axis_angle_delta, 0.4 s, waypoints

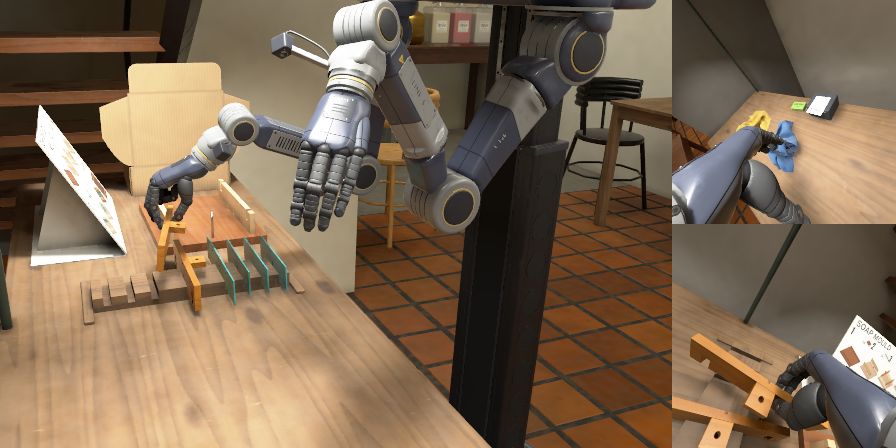R 528 -323 883, 15 -3 -99, 88 -46 15, 6, tips 15 36 123, 24 57 125, 6 57 125, -10 41 58, -21 38 54. L 553 197 1071, 9 -12 -99, -74 -67 2, 96, tips 15 12 123, 21 -106 124, 4 -106 125, -13 -107 122, -28 -104 102. Base. Camera 1014 843 1328, -58 -74 -34, -80 61 3

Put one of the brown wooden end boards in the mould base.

right position: -8.8 -3.3 1.0; rotation: -0.02 -0.50 -0.86 26.1; gripper: 0.0; thumb: 0.4 3.0 -1.4; index: -0.3 -1.6 -0.7; middle: 0.0 -1.4 -0.8; ring: 0.0 0.0 -0.1; little: 0.0 0.1 0.0
left position: -0.1 0.0 0.0; rotation: -0.32 -0.95 0.05 0.1
base: 0.0 0.0 0.0
